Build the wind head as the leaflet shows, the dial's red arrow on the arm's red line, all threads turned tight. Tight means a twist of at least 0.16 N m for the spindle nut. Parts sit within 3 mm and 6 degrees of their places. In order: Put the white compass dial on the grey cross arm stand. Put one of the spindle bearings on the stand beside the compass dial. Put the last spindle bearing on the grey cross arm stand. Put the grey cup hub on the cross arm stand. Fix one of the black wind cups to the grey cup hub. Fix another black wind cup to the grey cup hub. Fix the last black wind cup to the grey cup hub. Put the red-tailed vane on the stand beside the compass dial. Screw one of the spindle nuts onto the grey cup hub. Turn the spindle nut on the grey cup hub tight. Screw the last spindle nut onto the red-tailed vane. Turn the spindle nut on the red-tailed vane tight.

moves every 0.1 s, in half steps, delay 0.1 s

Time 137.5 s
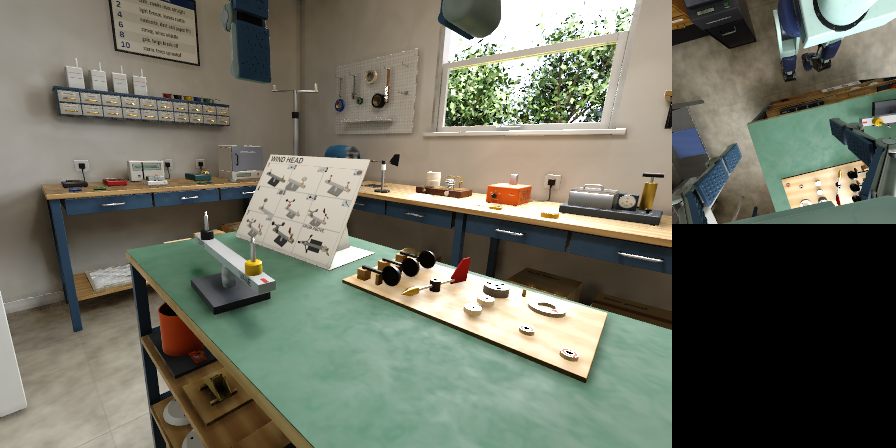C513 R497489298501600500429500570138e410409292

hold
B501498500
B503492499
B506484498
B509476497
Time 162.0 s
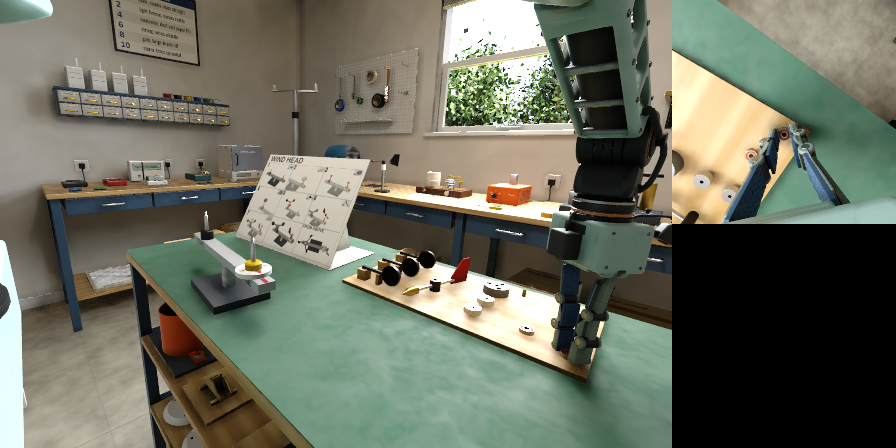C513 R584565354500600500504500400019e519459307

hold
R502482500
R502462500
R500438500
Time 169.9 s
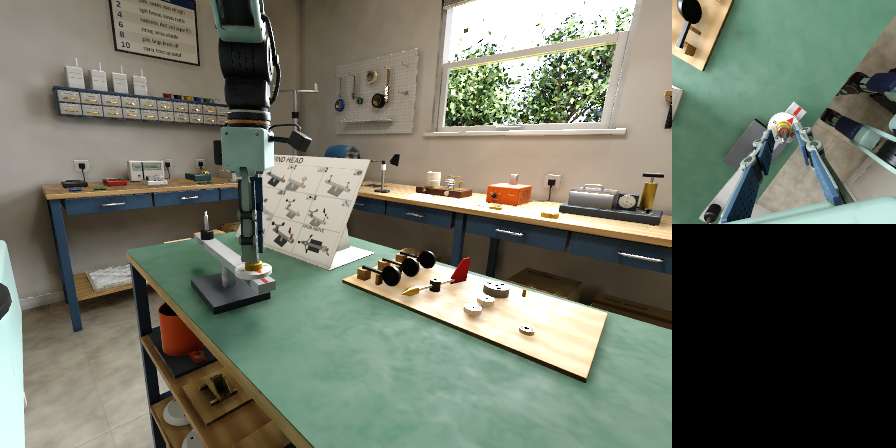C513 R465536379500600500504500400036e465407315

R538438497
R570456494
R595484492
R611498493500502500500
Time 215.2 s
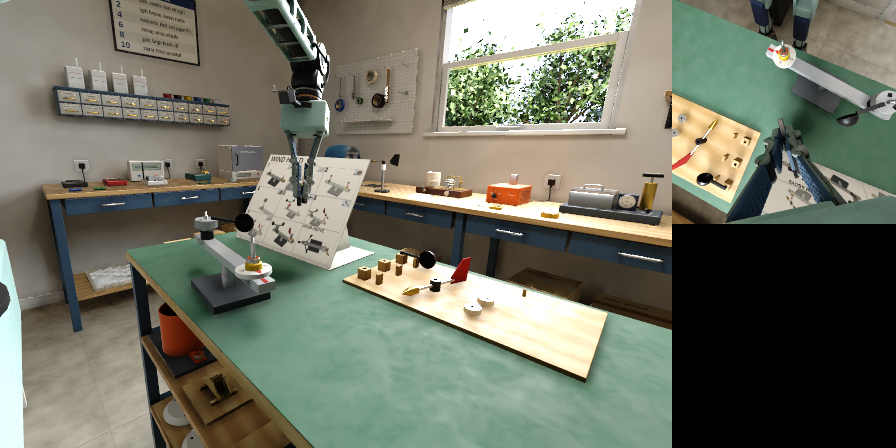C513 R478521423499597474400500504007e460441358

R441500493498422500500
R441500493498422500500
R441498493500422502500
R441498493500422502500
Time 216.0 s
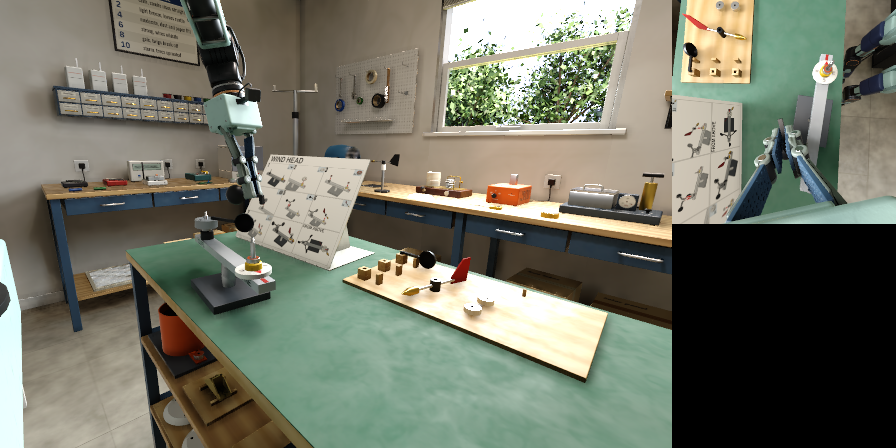C513 R452521421524596489461500408007e445424347

R441500493500422500500
R439498494500420500500
R439498494500420502500
R439500494499420502500
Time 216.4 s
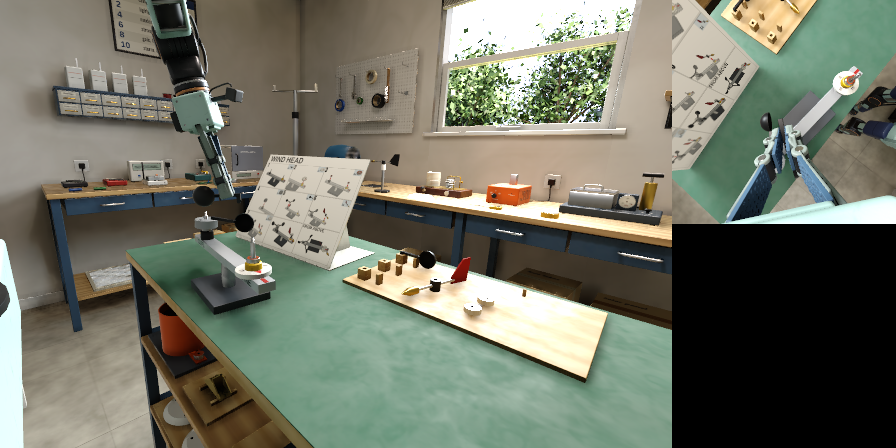C513 R439521419526596505520499402007e442417341

R439500494498422500500
R439502496498424500500
R443508495500428502500
R454522494500446502500
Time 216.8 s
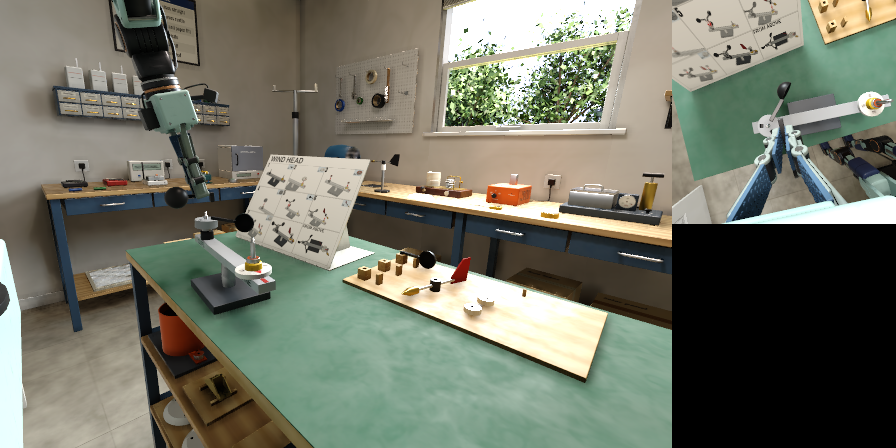C513 R424522418518596519575498434007e443413335

R464534494500466502500e495504505
R479534499498484500500
R492526500
R500516500
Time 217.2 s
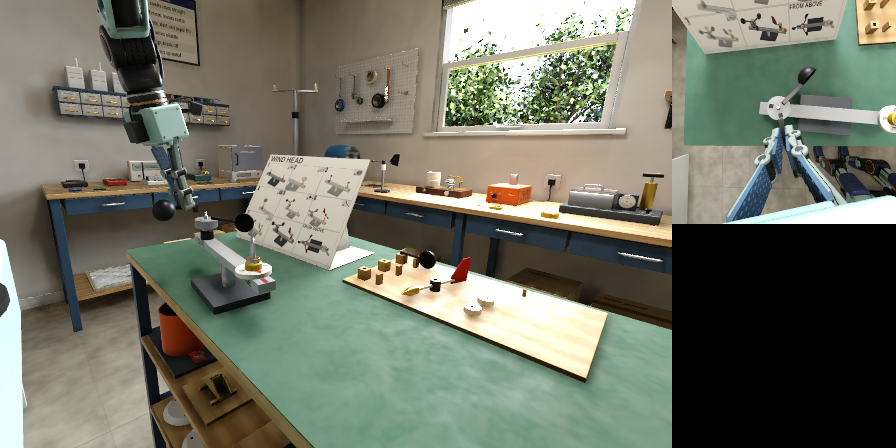C513 R419528417515597521585498447007e442414337

R500508500
R500504500
hold
hold
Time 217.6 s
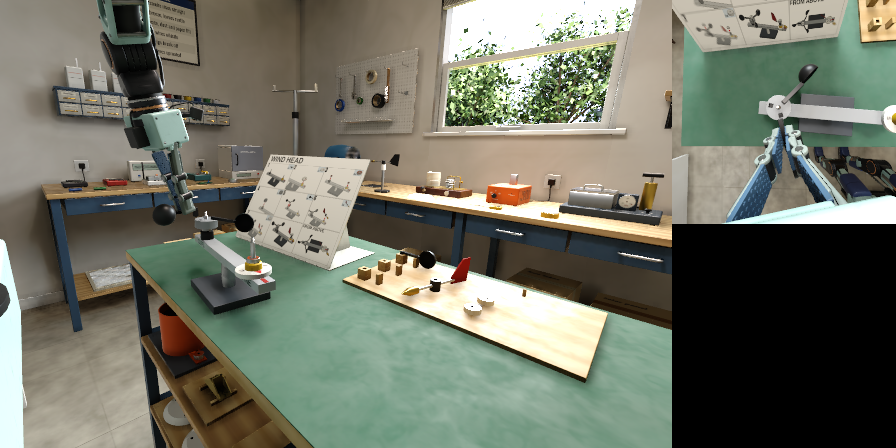C513 R419530417515597521585498447007e442414337

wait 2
R503502503
R503502505500498500500
R506504507
R506504507502498501500
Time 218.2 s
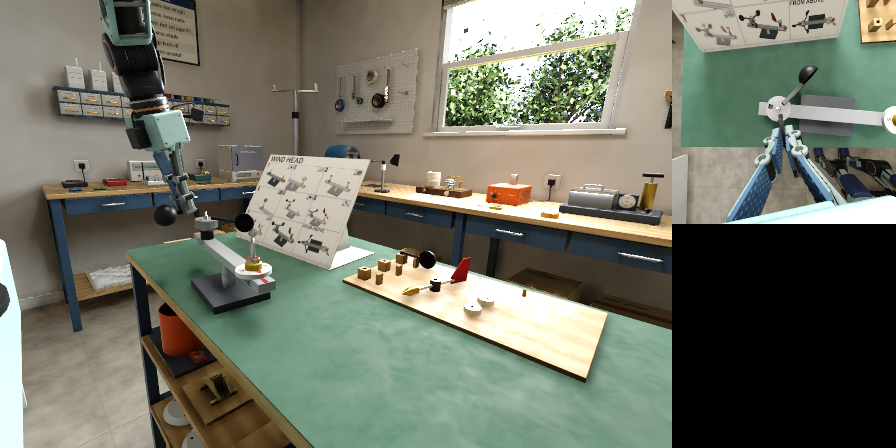C513 R420530418515597521585498447007e442415338

R506504507
R503504503500498500500
R500506502
R498508500
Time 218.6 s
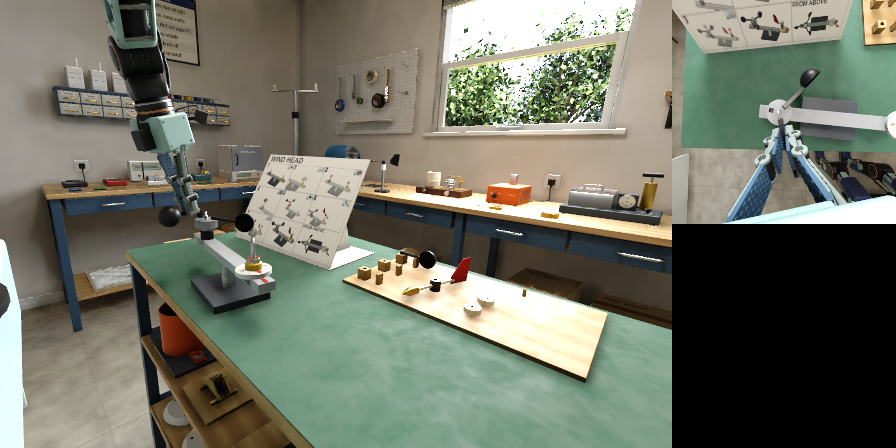C513 R421531419514597522586499449007e443416339

R498510500
R500510500
R500510500
R500510500
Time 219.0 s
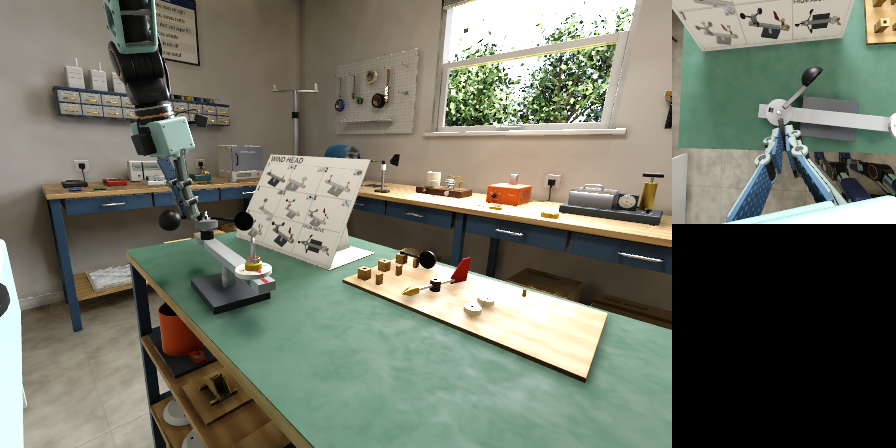C513 R421533419514597522586499449007e443416340

R500510500
R502510500
R502510500
R500510500
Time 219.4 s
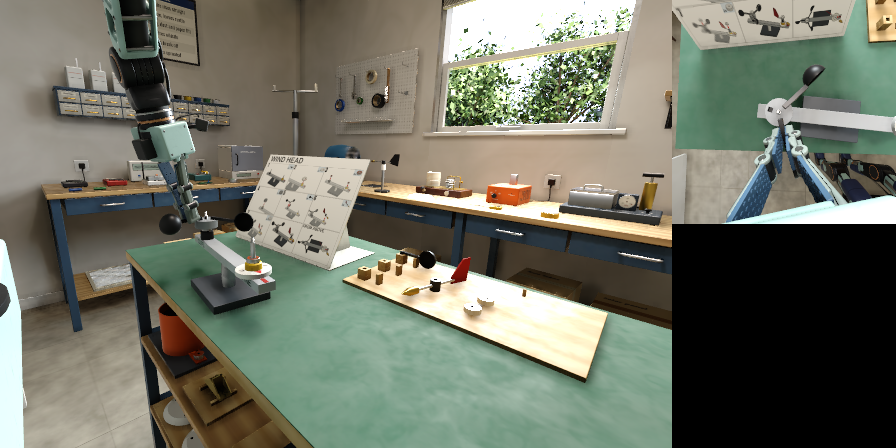C513 R421535419514597522586499449007e443417340

R500510500
R500512500
R500500500
hold
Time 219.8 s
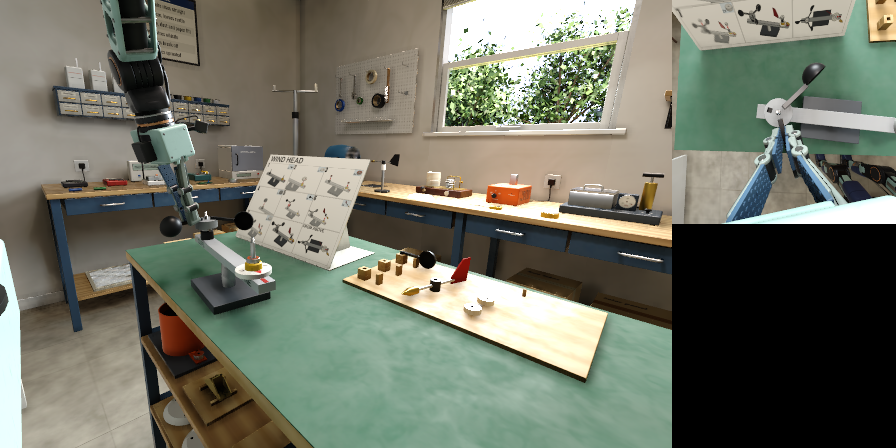C513 R421536419515596523586499449007e442417341

hold
hold
hold
hold
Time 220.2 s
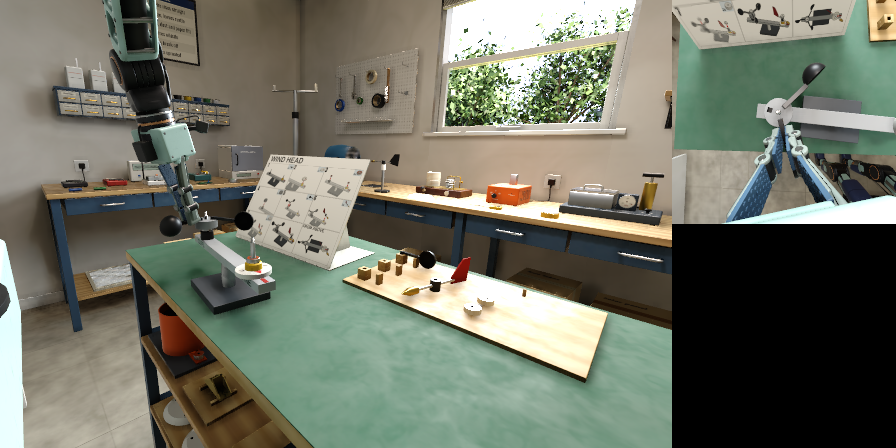C513 R421536419514597522586499449007e443417341

R500500500500500500515
hold
hold
R500500500
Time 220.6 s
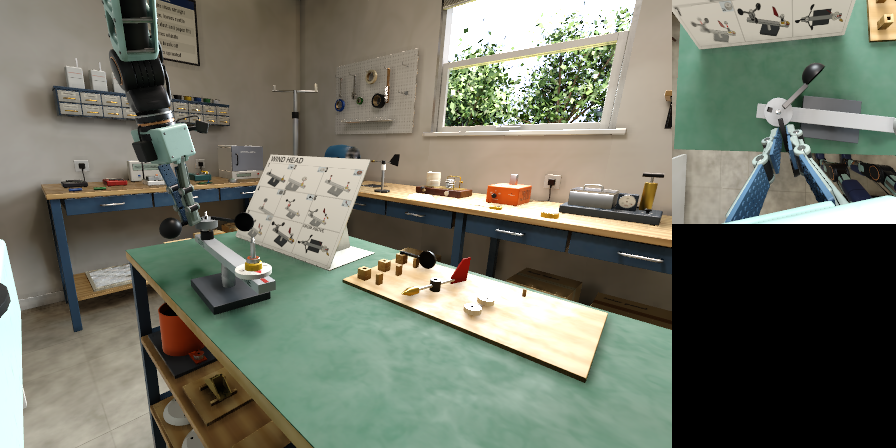C513 R421536419514597522586499449017e442417340

R500490500
R500468500
R509452502500510500500
R526450504500524500500
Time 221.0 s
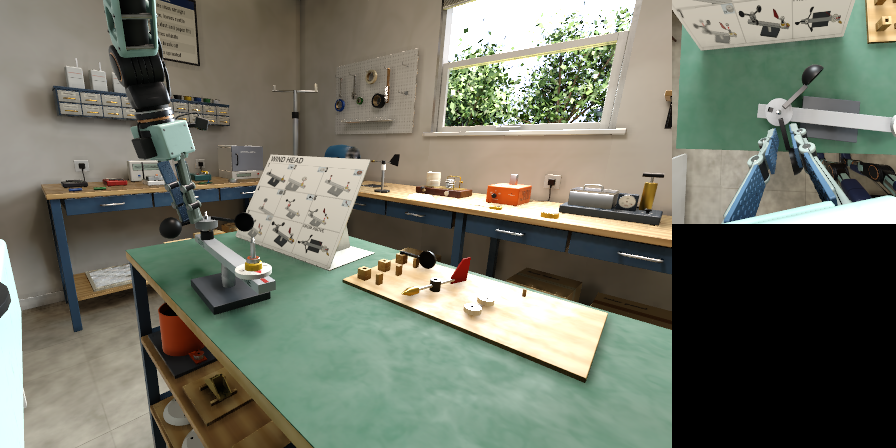C513 R421533419514597522586499449022e443416339

R543462508498544499503
R558482511497564497500
R567496513497576497500
R569502513497580497500
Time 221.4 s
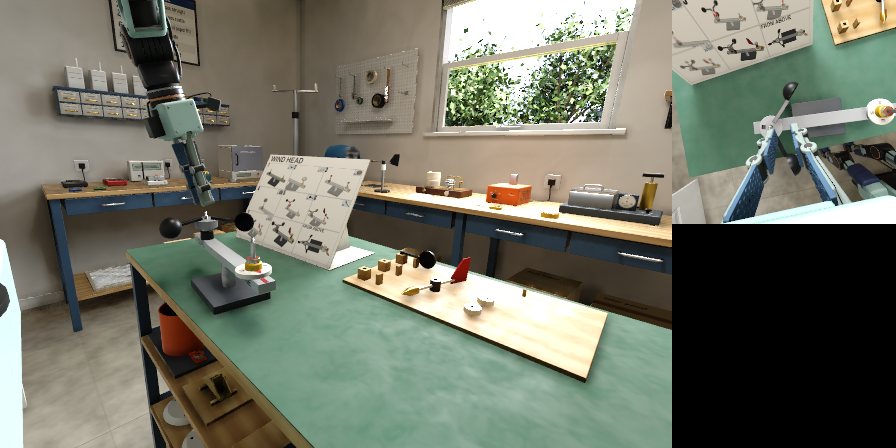C513 R431525421522597514560498420025e442417340

R568500511497582497500
R566500511496580499500
R566500511496580499500
R568502511496580499500
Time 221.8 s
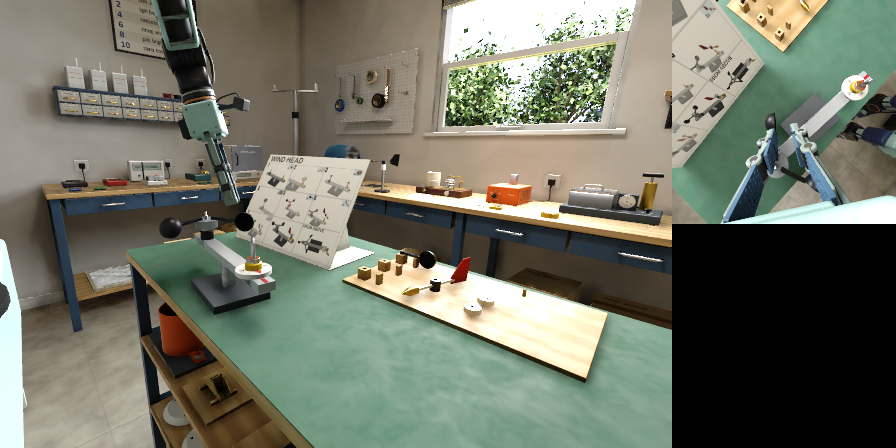C513 R444525423526597498511495401025e443422346

R566502509498578499500
R566500511498578499500
R566500511498580500500
R564502512499580502500
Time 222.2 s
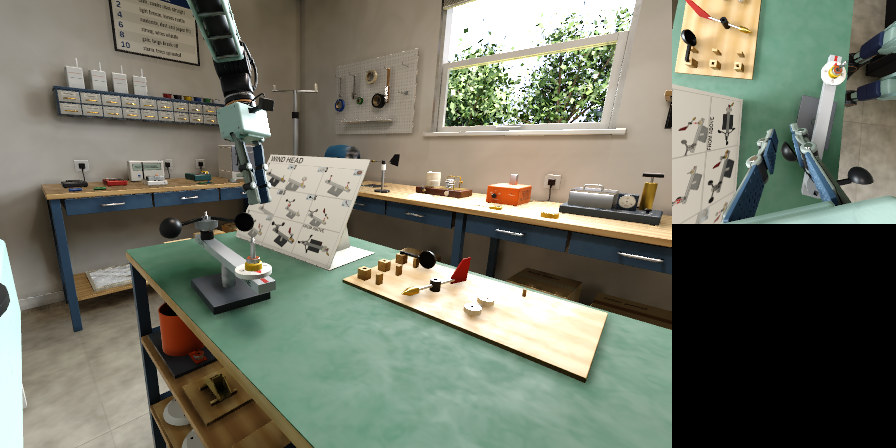C513 R460525426518596479446492416025e449436357

R564502512499580502500
R564502512497580503500
R567502513499580502500
R565502514499580502500
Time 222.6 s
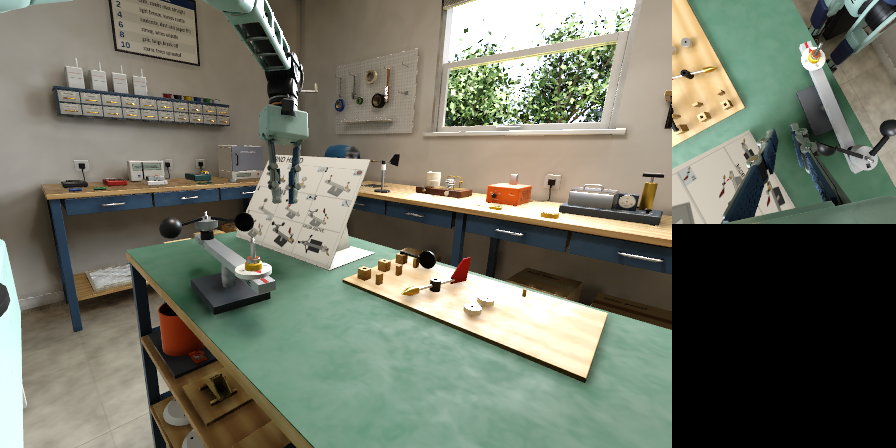C513 R472525428502596472411489455025e456447362

R561500508500580502500
R558502501500578502500
R559500499501580504500
R560502500501582504500
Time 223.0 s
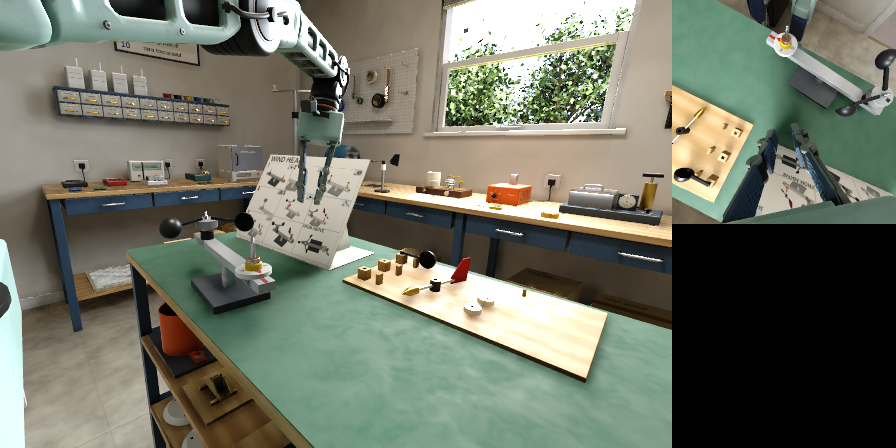C513 R486525430484596476402487513025e468462364

R561502506503582503500
R562500512502580501500
R566498518502580501500
R569502523504582501500
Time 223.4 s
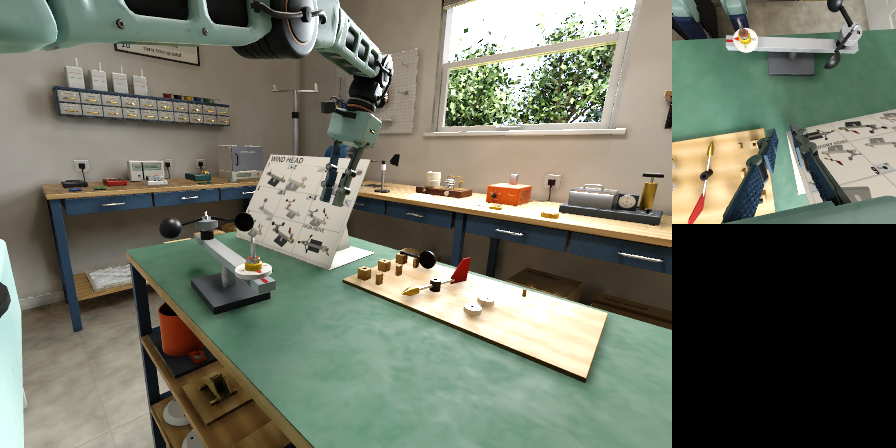C513 R500525431470595493432484572025e481464358

R572502526504582501500
R574500528504580499500
R576504527504580499500
R573504524506580499500
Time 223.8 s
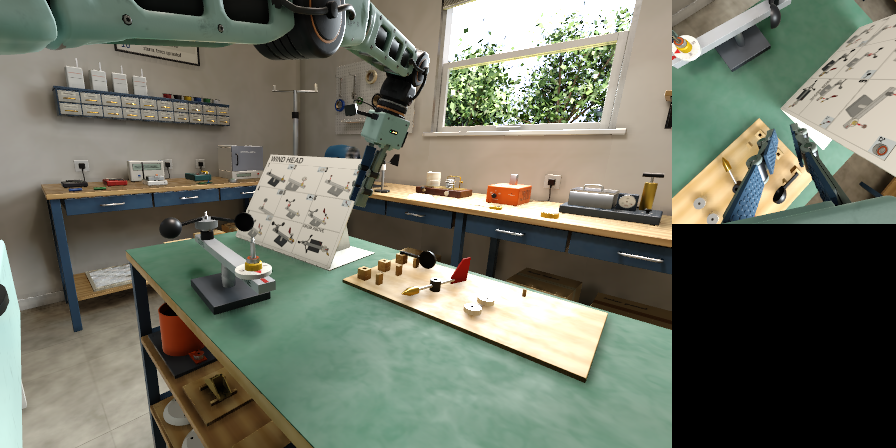C513 R514525436471595512479482596025e486464355

R570508519506580499500
R568514517503580497500
R565524516503578497500
R565532514503572495500
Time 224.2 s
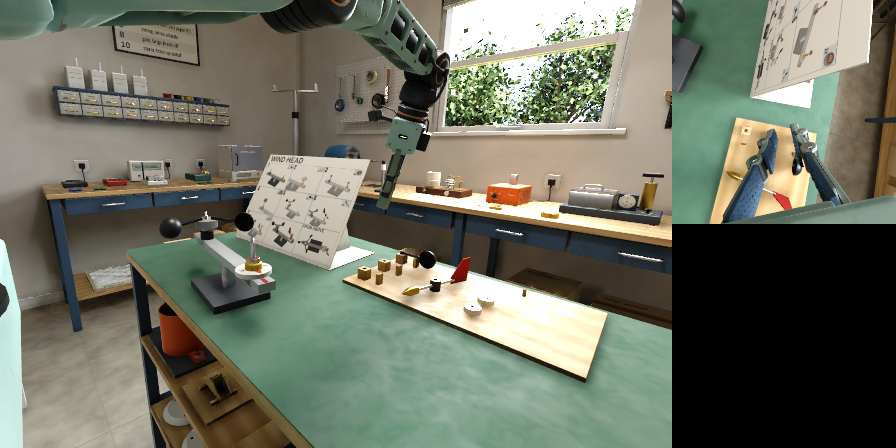C513 R529527440483594529537479591025e489456350

R560548513503554495500
R554570512501524498500
R543582508
R528582504
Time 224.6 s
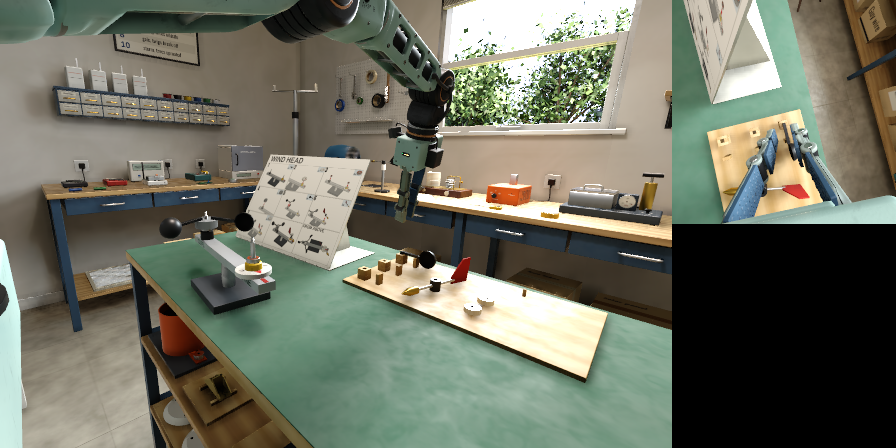C513 R542537443496594534568477570025e490462351

R509562504
R500540502501500498500
R500522500
R500512500
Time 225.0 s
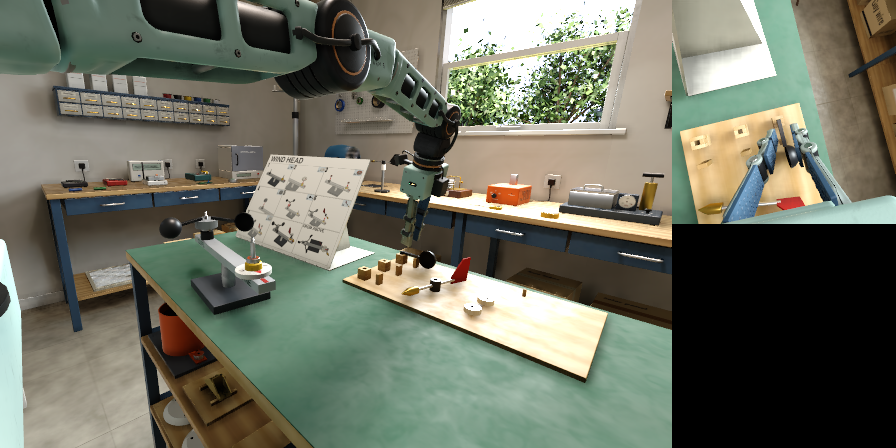C513 R546551443497594534568477570025e493474352

R500506500
hold
hold
hold
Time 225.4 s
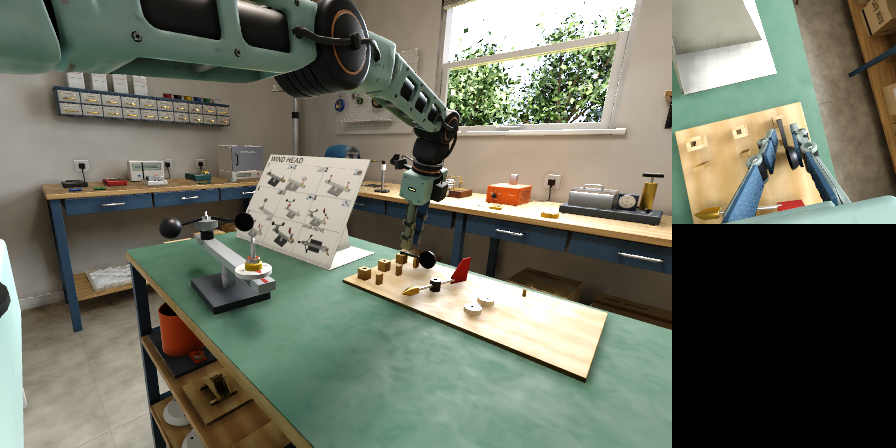C513 R546553443497594534568477570025e493474352

R502516501
R502532501
R502538500
R500526500
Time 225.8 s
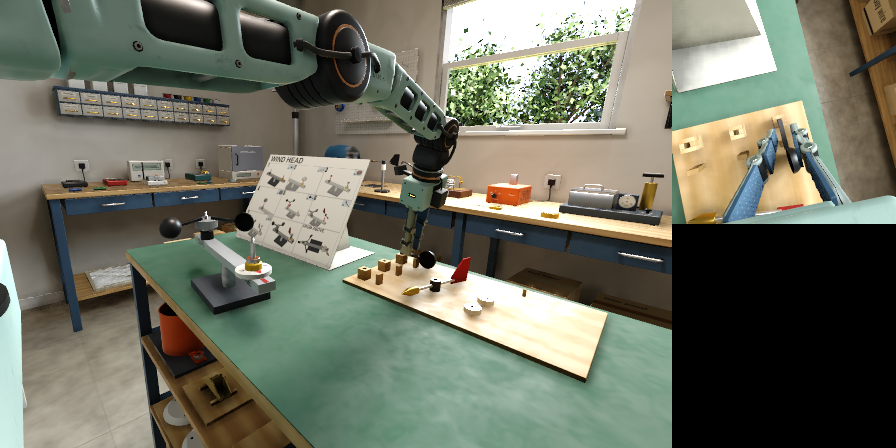C513 R546558444497594534568477570025e493478353

R500514500
hold
hold
R500498500500500500475
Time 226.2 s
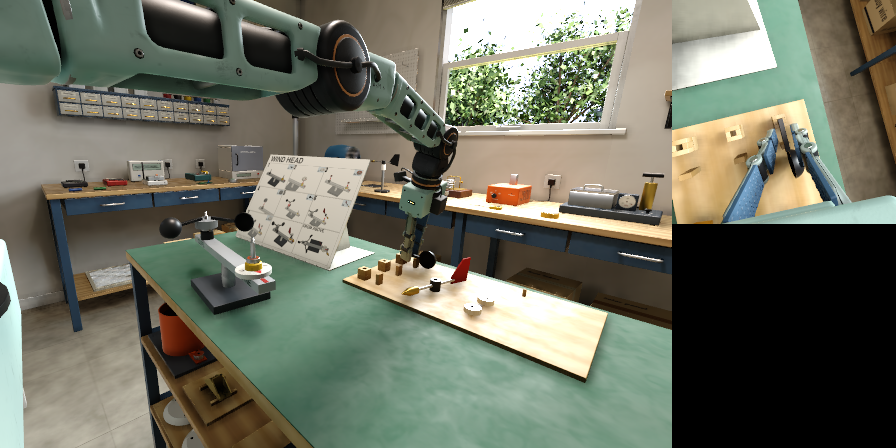C513 R546560444497594534568477570025e493479353

hold
R500500500
hold
hold
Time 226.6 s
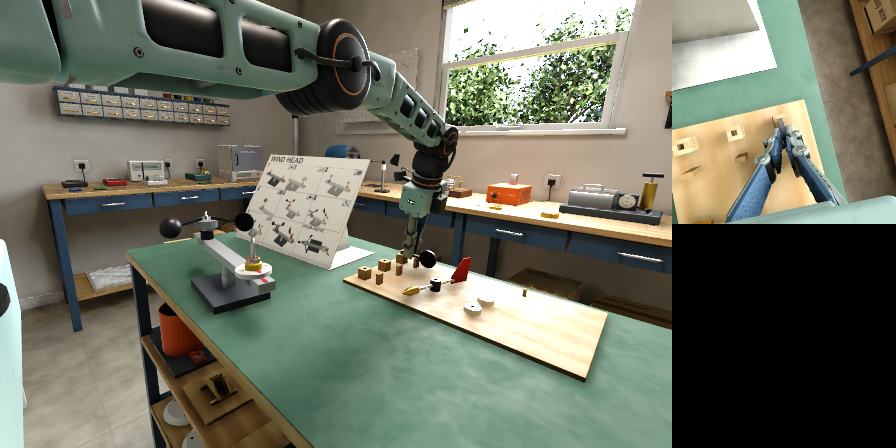C513 R546559444497594534568477570008e493479353

hold
hold
hold
R497502497498498500500
R492502492497498503500
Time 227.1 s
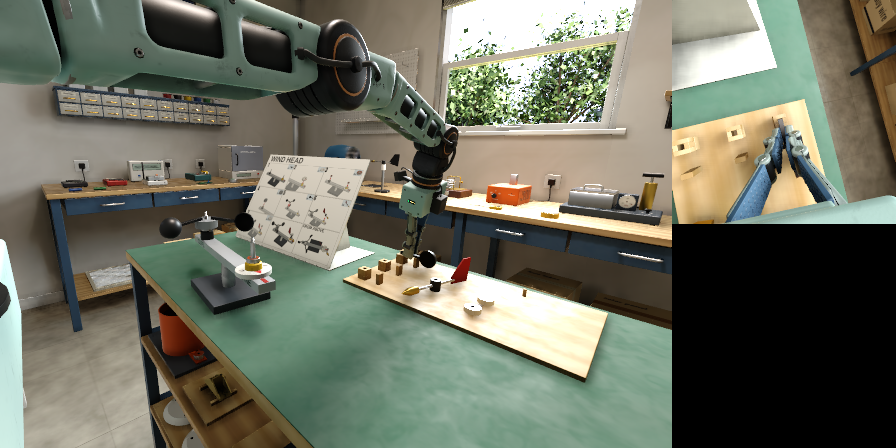C513 R546559444497594534568477570007e493480353

R489502488497496503500
R489502488495494503500
R489502486495494503500
R487502487495496503500
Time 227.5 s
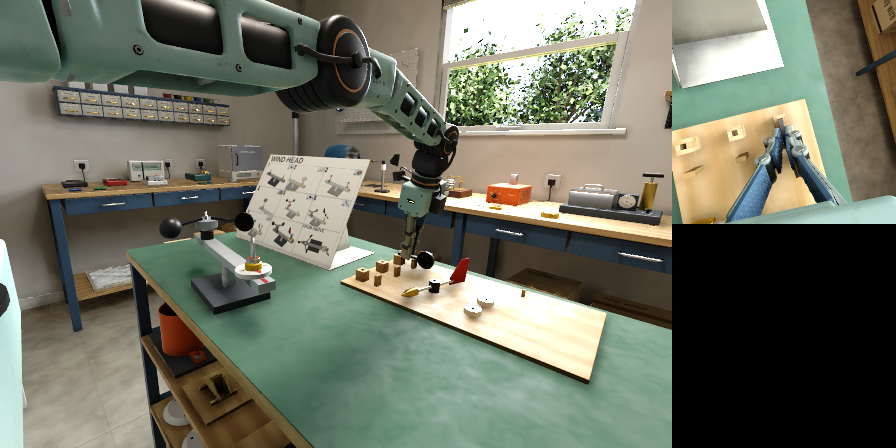C513 R544559441493595531567481572007e493479353

R484502483493494506500
R484500485493494506500
R487500487493494506500
R486500485495494503500
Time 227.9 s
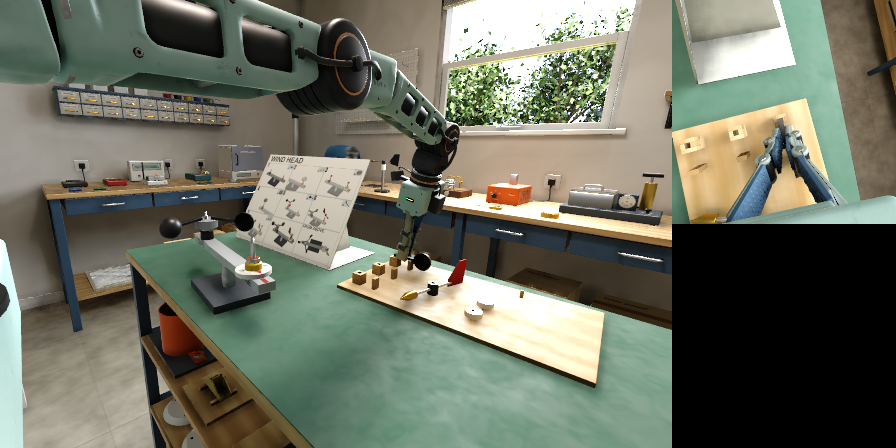C513 R541559439489596527565486575007e493479352

R487500487495496503500
R487500487495496503500
R489500488495496503500
R491500490497496503500
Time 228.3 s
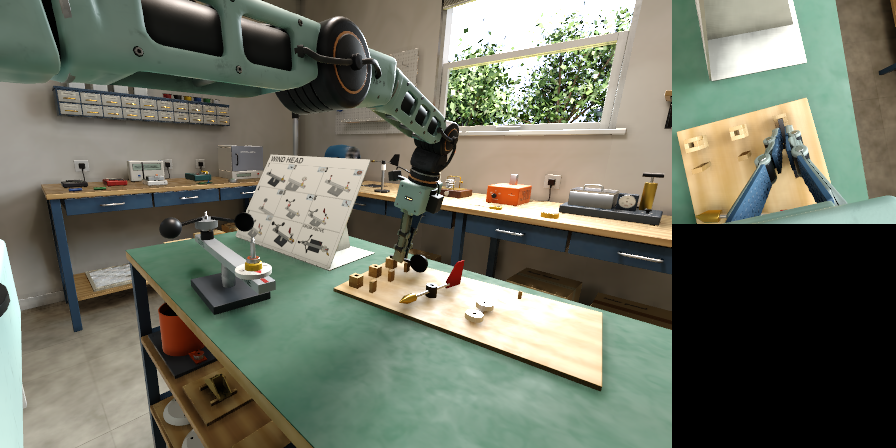C513 R538559435486596522562491578007e493478353

R495500495499498502500
R498500499
hold
hold
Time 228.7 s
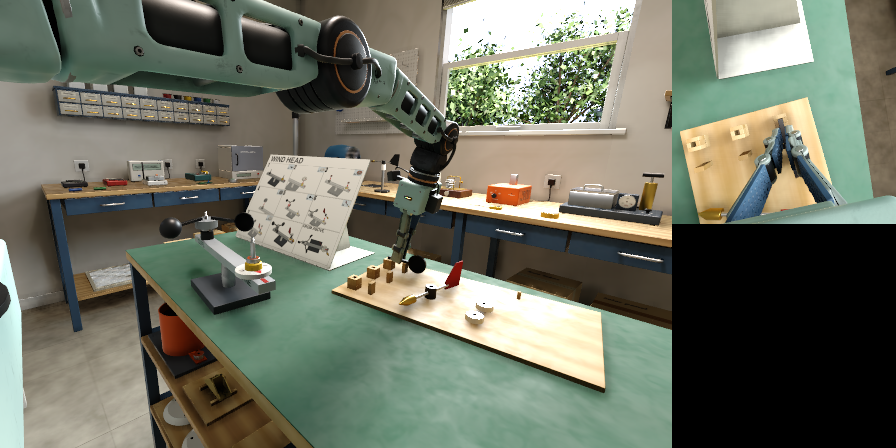C513 R537559435484596521561493579007e493479353

R500482500
R500462500
R500440500
R500428500
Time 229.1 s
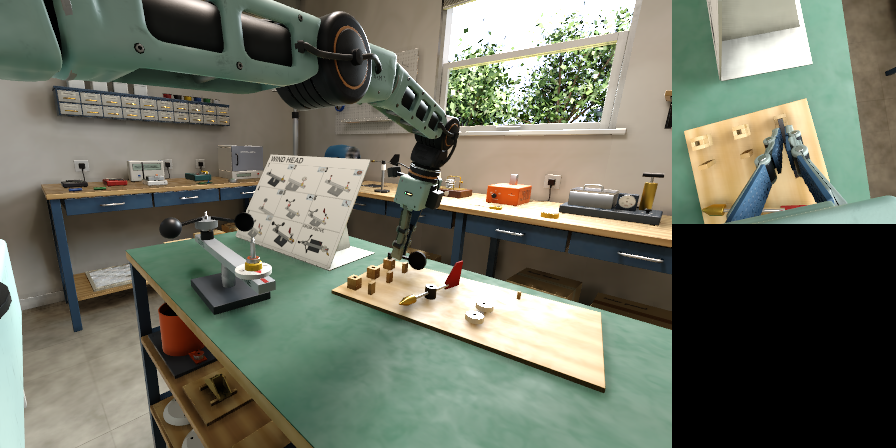C513 R537556435484596521561493579007e493477352

R496414501
R488402501
R469400501498494500500
R449410502498484500500
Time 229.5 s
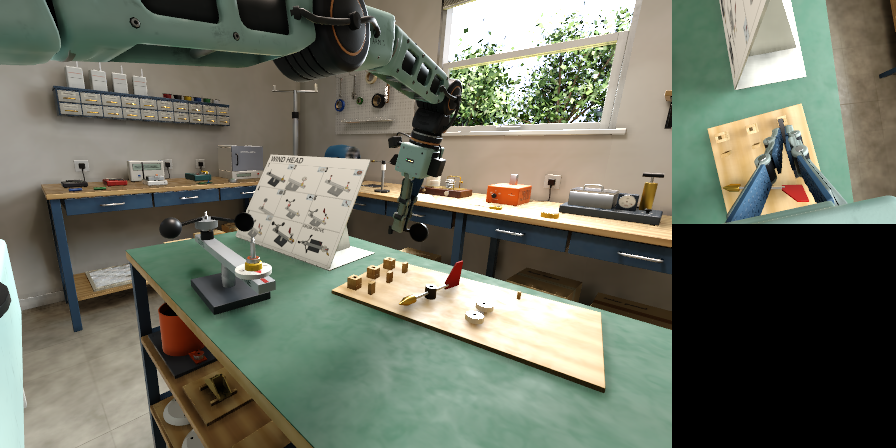C513 R536538435484596522561492579007e492467352

R423432504499460502500
R404456502499436502500
R394478502499424502500
R392492503499424502500
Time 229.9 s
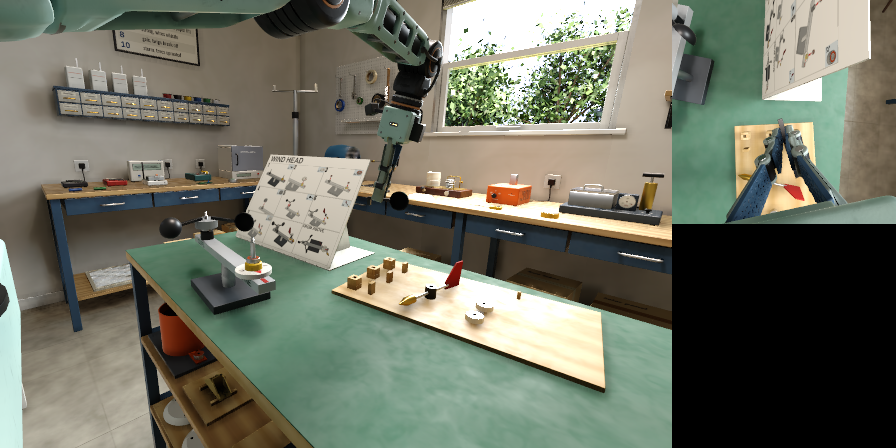C513 R518522436478596514530493595007e484456354

R392500503498424500500
R390500503498422500500
R388500504498422500500
R392500505498424500500
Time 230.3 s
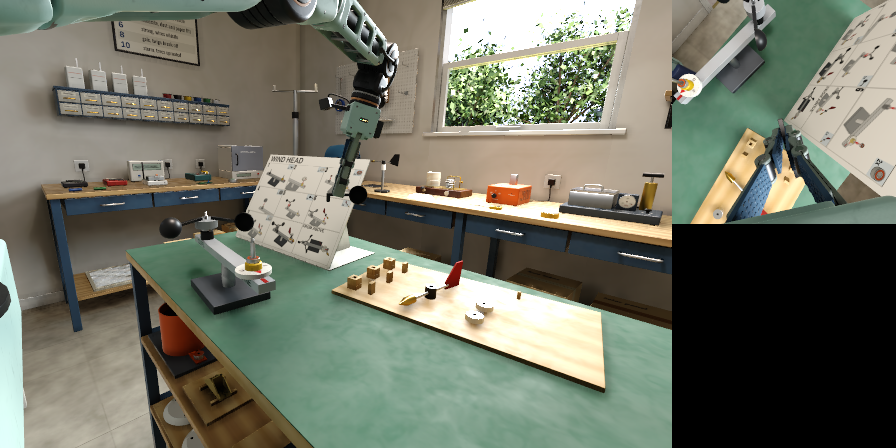C513 R497521436474597501479494598007e476454357

R392500503498424500500
R394500502498426500500
R394500502498424500500
R390500505498422500500
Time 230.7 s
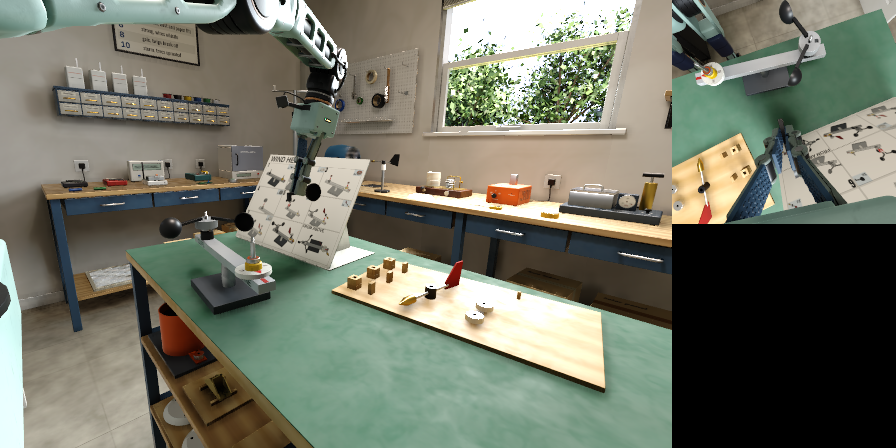C513 R471521437480597484425495566007e460456364

R390500505498424500500
R392502505498424500500
R394500504500424500500
R391500501500422500500
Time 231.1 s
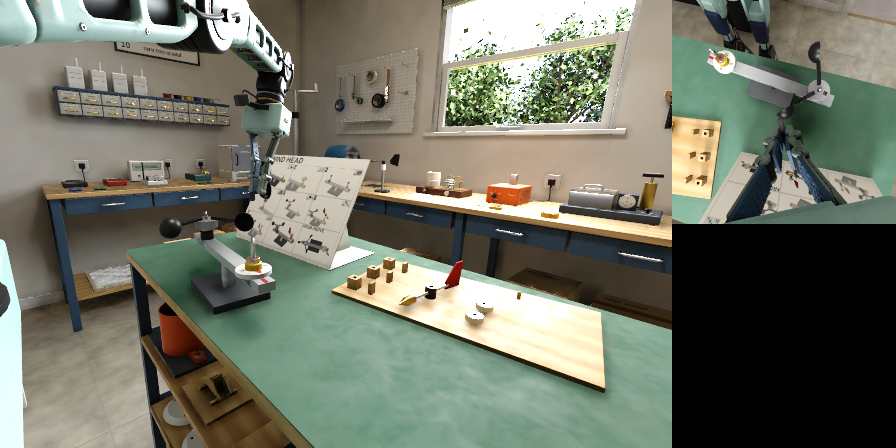C513 R451521438491597476402496522007e448460368

R393500500500426500500
R400504501500430500500
R422522502500448500500
R443536503500466500500
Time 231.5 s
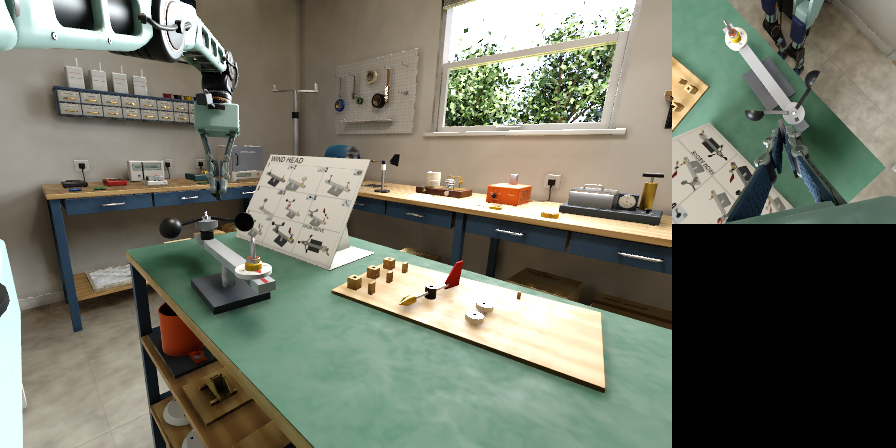C513 R428522438506597474406497466007e432461369

R470536505500484502500
R489528505
R499516502
R500508502
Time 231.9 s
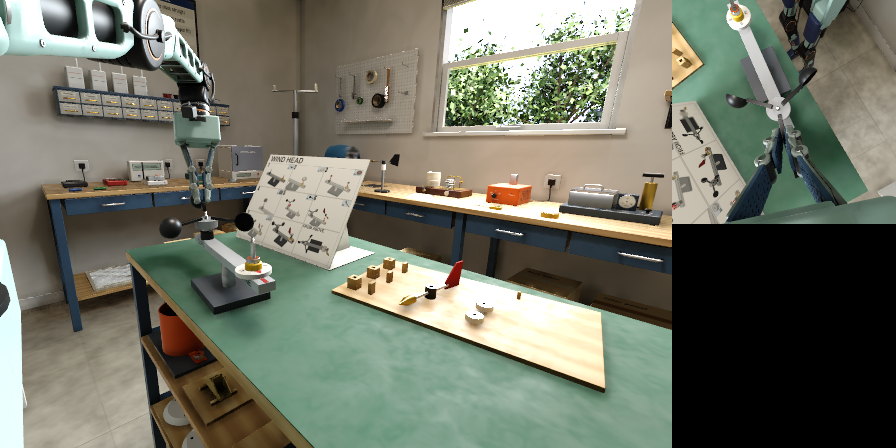C513 R420529439510596476413496451007e426464369

hold
hold
R500500500
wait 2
R502502500
R503502497
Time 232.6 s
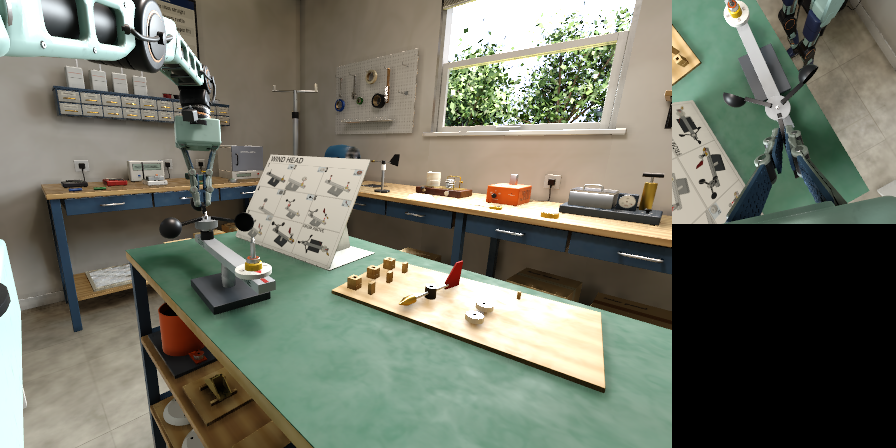C513 R420530439509597476412496452007e427464369

R505502495
R504502493
R504504493
R505502495
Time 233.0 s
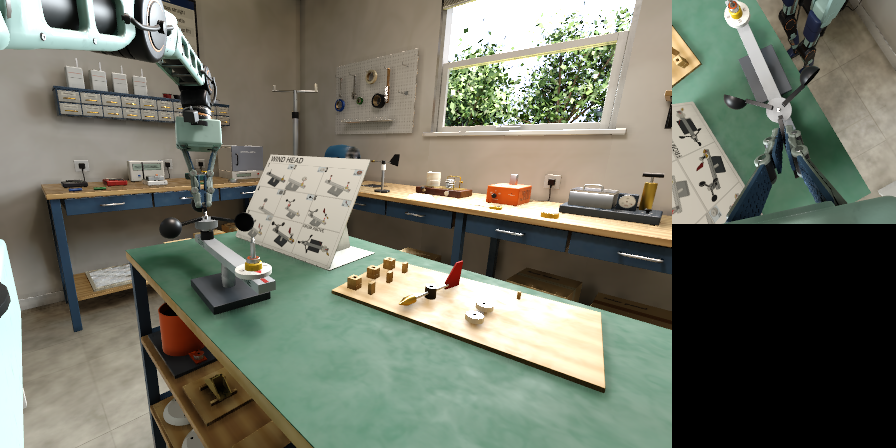C513 R421530438509597476412496452007e428461368

R503504495500502498500
R501506498
R500510500500500500500
R500510500
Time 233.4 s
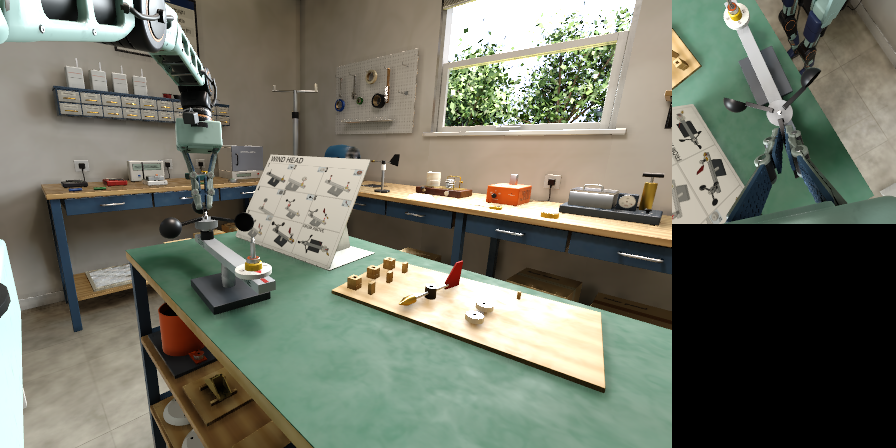C513 R421531437510596476412497453007e428458368

R500510500
R500510500
R500512500
R500510500
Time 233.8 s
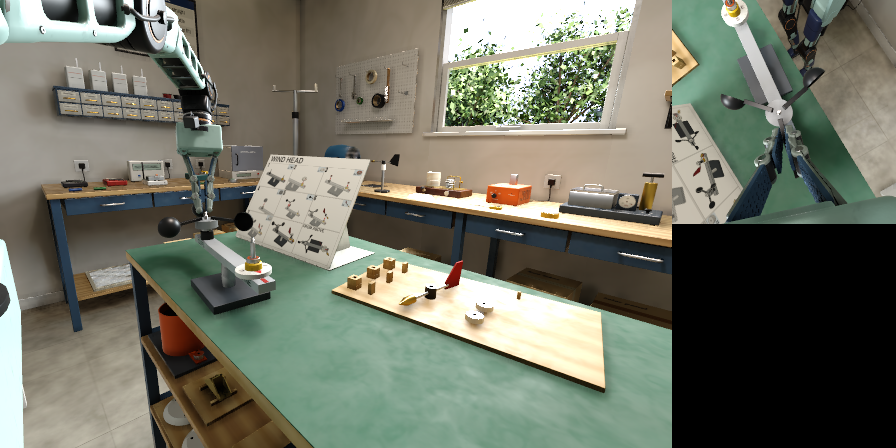C513 R421534437509597476412496452007e428459368

R500510500
R500510500
R500510500
R500500500
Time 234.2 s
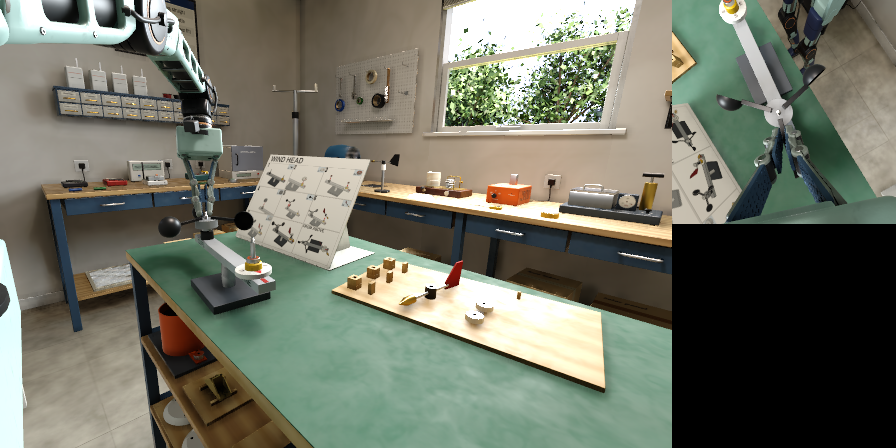C513 R421535437509597476412496452007e428459368

hold
hold
hold
hold
